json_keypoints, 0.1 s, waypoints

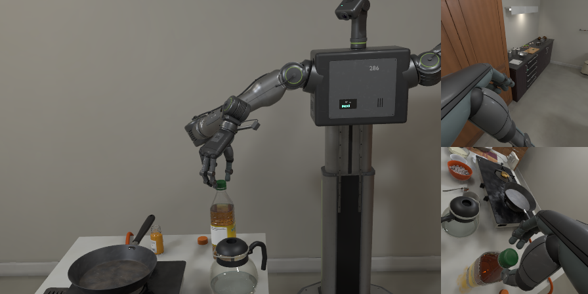R 525 -543 1133, 0 0 -100, 74 -67 0, 51, tips 18 21 148, 29 90 149, 7 89 149, -12 49 74, -26 48 65. L 433 413 1534, 49 -24 -84, -62 -77 -15, 114, tips 18 13 147, 25 -124 148, 5 -124 149, -15 -125 145, -33 -123 122. Camera 1987 -413 1656, -96 -8 -27, -7 100 -6
{"right": {"points": [525.5, -543.1, 1253.0, 498.8, -519.3, 1133.1, 551.7, -566.9, 1133.0], "thumb": [17.6, 20.5, 148.2], "index": [28.7, 89.6, 149.3], "middle": [7.4, 89.5, 149.1], "ring": [-11.7, 48.9, 73.5], "little": [-26.0, 47.8, 65.5]}, "left": {"points": [374.7, 441.6, 1635.0, 391.8, 361.7, 1524.5, 475.1, 465.1, 1544.0], "thumb": [17.9, 12.6, 147.0], "index": [25.1, -124.1, 148.4], "middle": [4.8, -124.5, 149.1], "ring": [-14.9, -125.3, 144.6], "little": [-33.4, -123.0, 122.4]}}

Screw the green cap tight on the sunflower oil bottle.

{"right": {"points": [525.0, -542.8, 1254.0, 498.7, -518.8, 1133.9, 551.6, -567.0, 1134.0], "thumb": [17.6, 21.5, 148.2], "index": [28.7, 89.4, 149.3], "middle": [7.4, 90.2, 149.1], "ring": [-11.7, 49.3, 75.9], "little": [-25.6, 46.8, 69.5]}, "left": {"points": [374.5, 441.7, 1635.0, 391.7, 361.7, 1524.5, 474.9, 465.1, 1544.1]}}
